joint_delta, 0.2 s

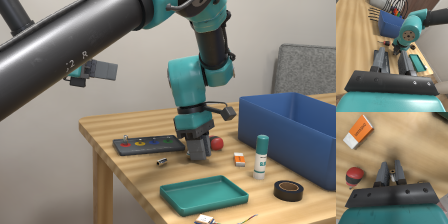R joints -9 60 75 136 -56 115, 695 -83 20, 6 -25 -96, -98 -22 -1, 17. L joints 9 33 121 124 52 19, 598 129 192, 76 -63 -15, -60 -77 22, 36. Camera -63 -667 403, 71 65 -29, 68 -73 4

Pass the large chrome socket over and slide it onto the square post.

R496480505517494473483 L486529477485514493500
